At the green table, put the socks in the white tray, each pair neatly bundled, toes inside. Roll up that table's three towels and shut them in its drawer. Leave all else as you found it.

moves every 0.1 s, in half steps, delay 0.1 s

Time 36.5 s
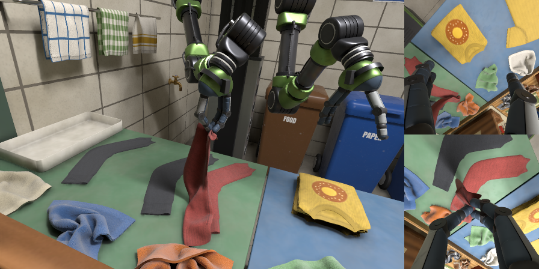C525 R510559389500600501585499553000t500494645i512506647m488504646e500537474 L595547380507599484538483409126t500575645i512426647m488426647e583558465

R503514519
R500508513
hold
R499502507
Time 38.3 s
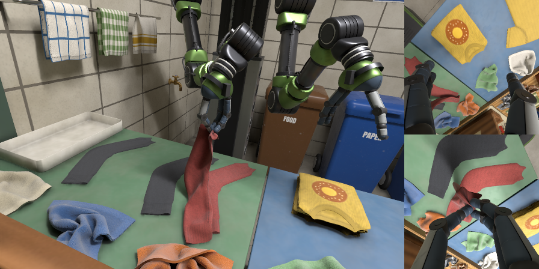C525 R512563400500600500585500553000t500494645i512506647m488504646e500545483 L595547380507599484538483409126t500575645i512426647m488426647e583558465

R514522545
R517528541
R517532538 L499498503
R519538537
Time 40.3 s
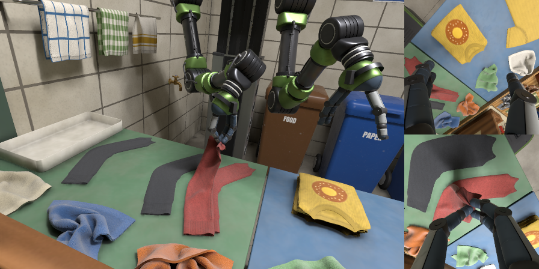C525 R520579413500600500585500553000t500494645i512506647m488504646e499552495 L595547380507599484538483409126t500575645i512426647m488426647e583558465

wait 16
R500500504
R502502504
R505508506
R509514509
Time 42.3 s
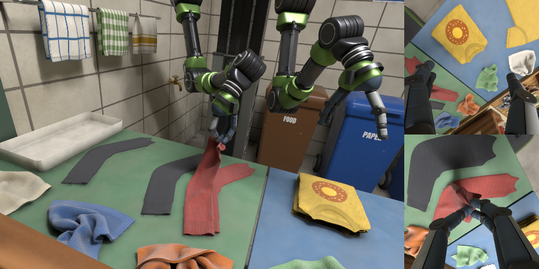C525 R520579413500600500585500553000t500494645i512506647m488504646e499552495 L595547380507599484538483409126t500575645i512426647m488426647e583558465

R514522513
R517528516
R521534519
R524536519
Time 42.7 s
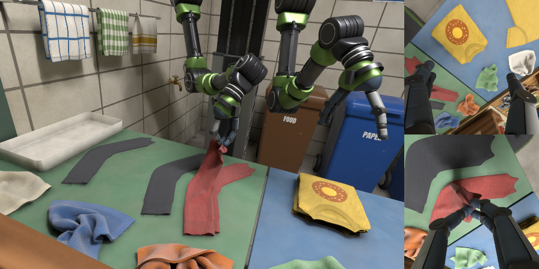C525 R523583414500600500585500553000t500494645i512506647m488504646e500552497 L595547380507599484538483409126t500575645i512426647m488426647e583558465

R526538520
R528538519
R527540522
R526540520
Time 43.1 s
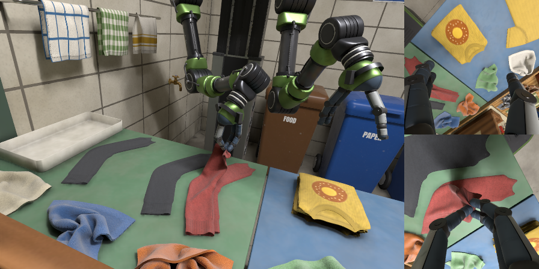C525 R527589417500600500585500553000t500494645i512506647m488504646e500553500 L595547380507599484538483409126t500575645i512426647m488426647e583558465

R527540522
R526540520
R528540519
R529540521
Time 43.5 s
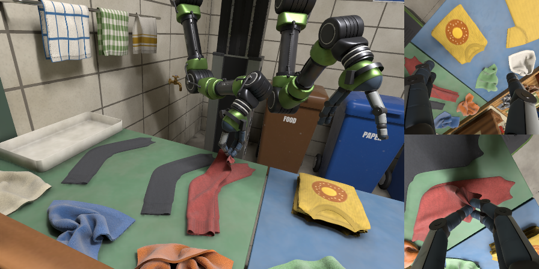C525 R532596420500600500585500553000t500494645i512506647m488504646e501554502 L595547380507599484538483409126t500575645i512426647m488426647e583558465

R530538523
R530538523
R532538522
R529540521
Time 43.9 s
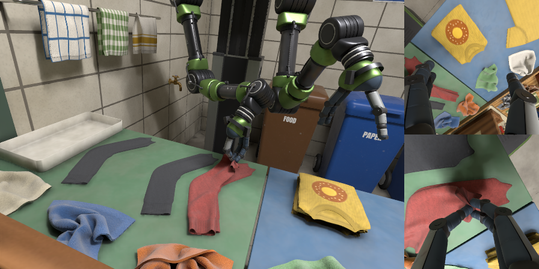C525 R537602423500600500585500553000t500494645i512506647m488504646e502554503 L595547380507599484538483409126t500575645i512426647m488426647e583558465

R525538518
R522536516
R515532512
R511526508
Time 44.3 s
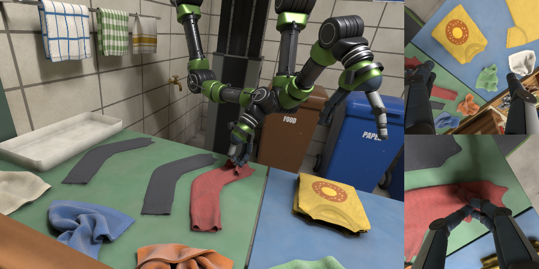C525 R541609426500600500585500553000t500494645i512506647m488504646e504554504 L595547380507599484538483409126t500575645i512426647m488426647e583558465

R505518506
R502510504
hold
hold
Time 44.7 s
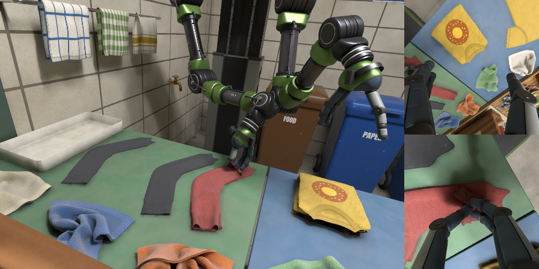C525 R542612426500600500585500553000t500494645i512506647m488504646e504554504 L595547380507599484538483409126t500575645i512426647m488426647e583558465

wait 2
R502500504t500530480i500475486m500477487
R503502505t500514490i500490493m500492494
R505502506t500487499i500514499m500516500
R505500506t500477501i500524500m500526501
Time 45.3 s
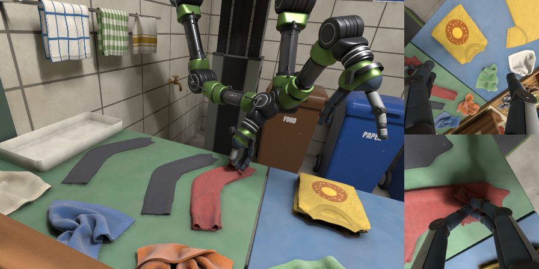C525 R542612427500600500585500553000t500493643i512508646m488507645e504554504 L595547380507599484538483409126t500575645i512426647m488426647e583558465

R506498508t500469502i500530501m500530501
R506498508t500478501i500521500m500521500
R508498507t500490500i500510500m500509500
R508500507i500502500
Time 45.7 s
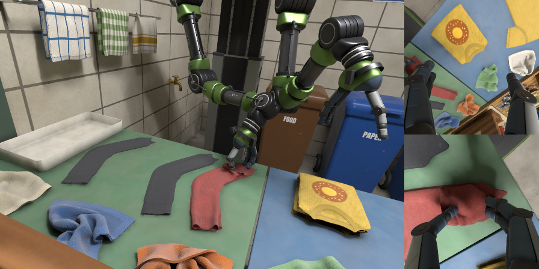C525 R544612428500600500585500553053t500465645i512534646m488534646e505554504 L595547380507599484538483409126t500575645i512426647m488426647e583558465

R507498505
R505498506
R506498508
R506498508
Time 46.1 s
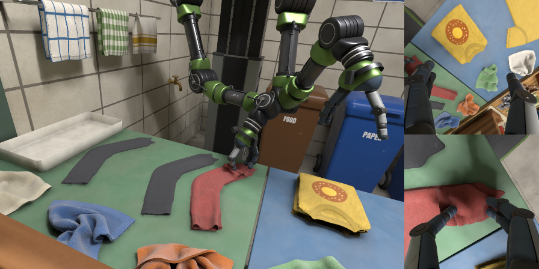C525 R545612428500600500585500553053t500464645i512534647m488534647e505554504 L595547380507599484538483409126t500575645i512426647m488426647e583558465

R506500508
R505500506
R507498505
R508498507
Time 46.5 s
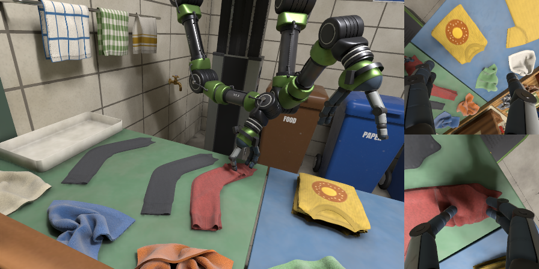C525 R546612429500600500585500553053t500464645i512534647m488534647e506554504 L595547380507599484538483409126t500575645i512426647m488426647e583558465

R508498507
R506500508
hold
hold
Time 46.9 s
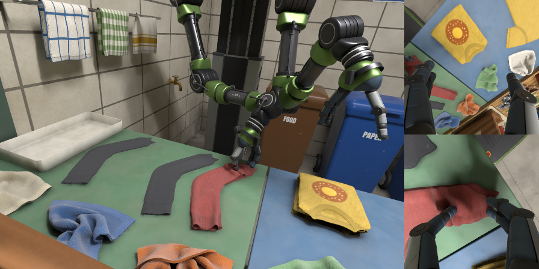C525 R547612430500600500585500553053t500464645i512534647m488534647e506554505 L595547380507599484538483409126t500575645i512426647m488426647e583558465

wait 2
R499494503t500508500i500491500m500491500
R500488504t500506499i500495499m500495499
R503486505t500519495i500485497m500485497
R506490508t500531488i500476492m500476492
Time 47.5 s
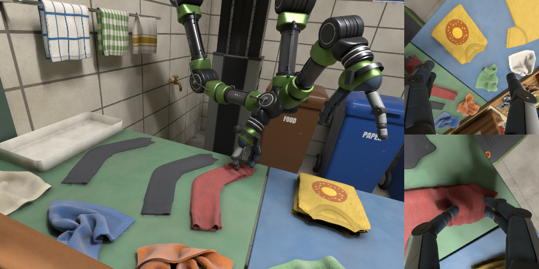C525 R548612430500600500585500553041t500470645i512529646m488528646e506554505 L595547380507599484538483409126t500575645i512426647m488426647e583558465

R509494509t500531486i500474491m500474491
R510496511t500494504i500503502m500503502
R508498507t500481510i500513506m500513506
hold
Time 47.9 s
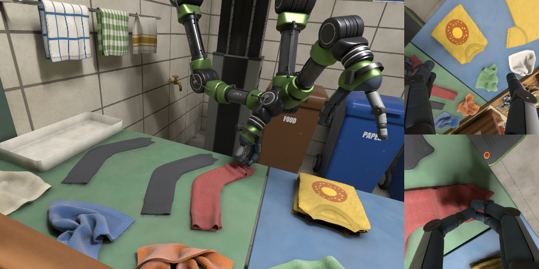C525 R549611431500600500585500553004t500491639i512512642m488512643e507554505 L595547380507599484538483409126t500575645i512426647m488426647e583558465

Rt500491503
hold
hold
R499502503
R499504503
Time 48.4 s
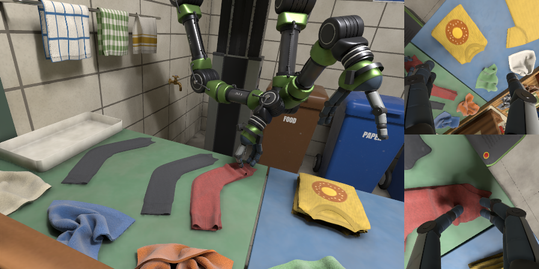C525 R550611431500600500585500553029t500476645i512523646m488522647e507553505 L595547380507599484538483409126t500575645i512426647m488426647e583558465

R499508503
R499510503
R501510502
R501508502
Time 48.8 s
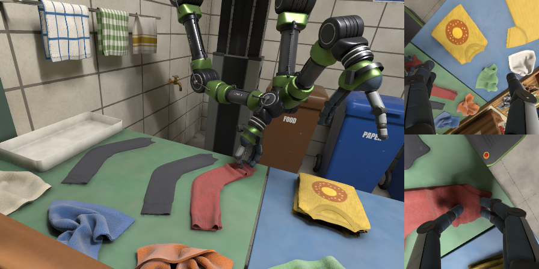C525 R550612431500600500585500553029t500476645i512523646m488522647e507553505 L595547380507599484538483409126t500575645i512426647m488426647e583558465

hold
R498502501
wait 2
Rt500504500i500495500m500495500
hold
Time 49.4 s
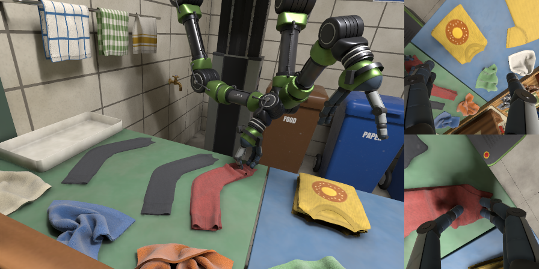C525 R550613431500600500585500553029t500476645i512523646m488522647e507553505 L595547380507599484538483409126t500575645i512426647m488426647e583558465

Rt500504500m500495500
Rt500504500i500495500m500495500
Rt500504500i500495500m500495500
Rt500504500i500495500m500495500
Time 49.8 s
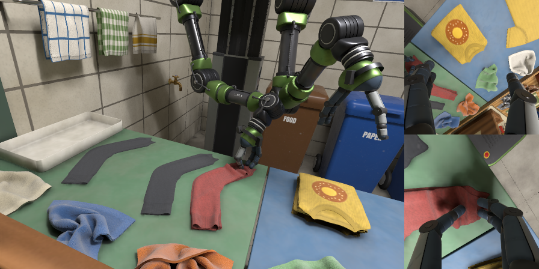C525 R550613431500600500585500553018t500481645i512517647m488516647e507553505 L595547380507599484538483409126t500575645i512426647m488426647e583558465

Rt500504500i500495500m500495500
Rt500504500i500495500m500495500
Rt500504500i500495500m500495500
Rt500504501i500495500m500494500
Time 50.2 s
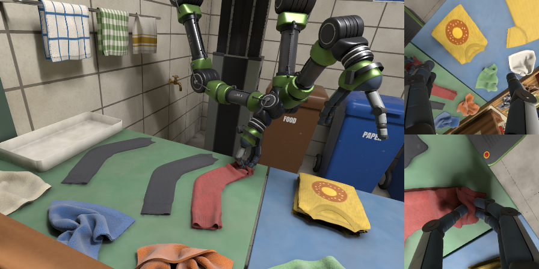C525 R550613431500600500585500553009t500485645i512511647m488511647e507553505 L595547380507599484538483409126t500575645i512426647m488426647e583558465

Rt500504501i500495500m500494500
Rt500505500i500495500m500494500
R500502504500498500500t500506500i500494500m500494500
Rt500506499i500494499m500494499
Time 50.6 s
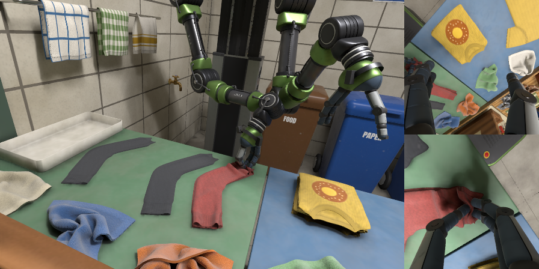C525 R550613431500600500585500553000t500489646i512507647m488506648e507553505 L595547380507599484538483409126t500575645i512426647m488426647e583558465

Rt500502499i500498499m500496498
Rt500515493i500488495m500486494
Rt500527485i500480489m500477488
Rt500534478i500473484m500471483
hold
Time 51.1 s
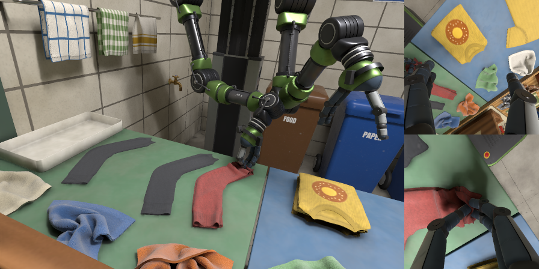C525 R550613431500600500584500554000t500491645i512504647m488503647e507553505 L595547380507599484538483409126t500575645i512426647m488426647e583558465

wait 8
R498496501
R496490502
R496480500
R490468498
R483462493
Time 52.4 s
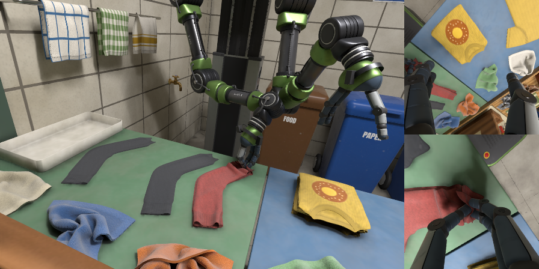C525 R549611431500600500584500554000t500491645i512504647m488503647e507554505 L595547380507599484538483409126t500575645i512426647m488426647e583558465

R476462488
R468470483
R462480479
R459492476
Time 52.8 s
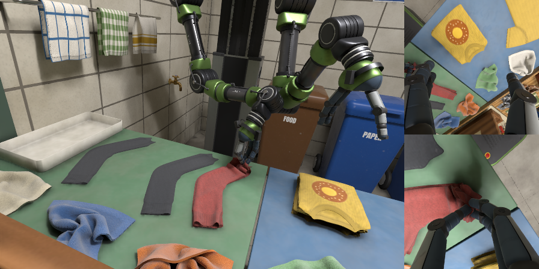C525 R546606429500600500584500554000t500491645i512504647m488503647e505554504 L595547380507599484538483409126t500575645i512426647m488426647e583558465

R458502475
R464514478
R472522485
R482524491
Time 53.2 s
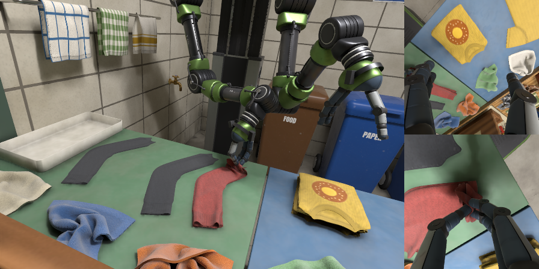C525 R539607424500600500584500554000t500491645i512504647m488503647e503554503 L595547380507599484538483409126t500575645i512426647m488426647e583558465

R489520497
hold
hold
hold
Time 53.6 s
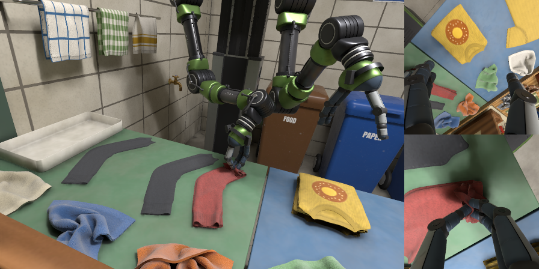C525 R538610423500600500584500554000t500491645i512504647m488503647e502554503 L595547380507599484538483409126t500575645i512426647m488426647e583558465

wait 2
Rt500499497
Rt500478502
Rt500477502
Rt500475501
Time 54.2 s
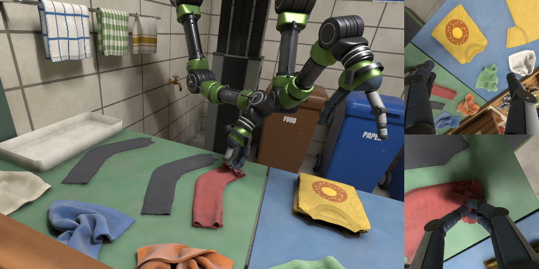C525 R538610424500600500584500554000t500476647i512488639m488488640e502554503 L595547380507599484538483409126t500575645i512426647m488426647e583558465

Rt500477498
Rm500498498
hold
hold
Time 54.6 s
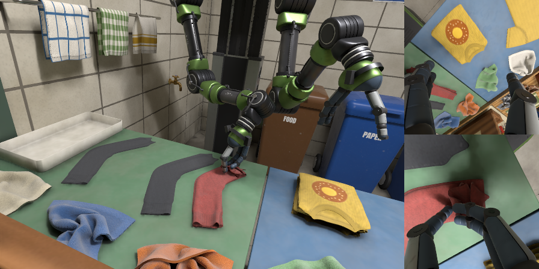C525 R538610424500600500584500554008t500452646i512478631m488476631e502554503 L595547380507599484538483409126t500575645i512426647m488426647e583558465

hold
R496488502
R496478500
R493468499
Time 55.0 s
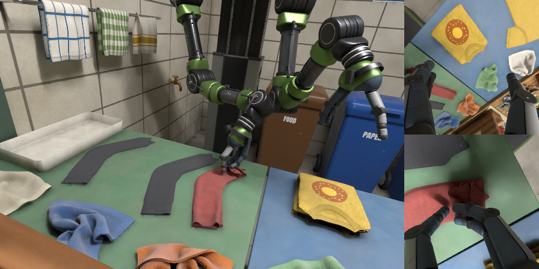C525 R537609423500600500584500554010t500450645i512478631m488476631e502554503 L595547380507599484538483409126t500575645i512426647m488426647e583558465

R495468498
R496474500
hold
hold
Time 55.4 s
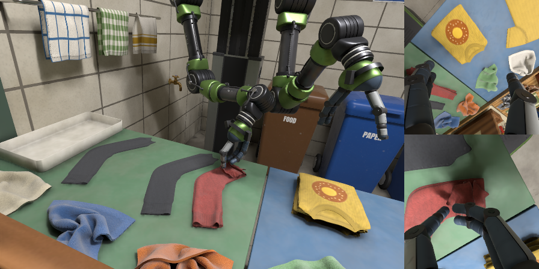C525 R537604423500600500584500554010t500450645i512478631m488476631e502554503 L595547380507599484538483409126t500575645i512426647m488426647e583558465

hold
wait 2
R503498505t500521500i500537514m500536514
R509498509i500545515m500552516
R516496514
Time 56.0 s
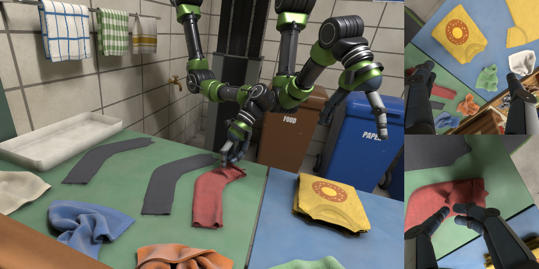C525 R537604423500600500584500554015t500459646i512493639m488491638e502554503 L595547380507599484538483409126t500575645i512426647m488426647e583558465

R522494516i500526504
R522494516
R518494513
hold
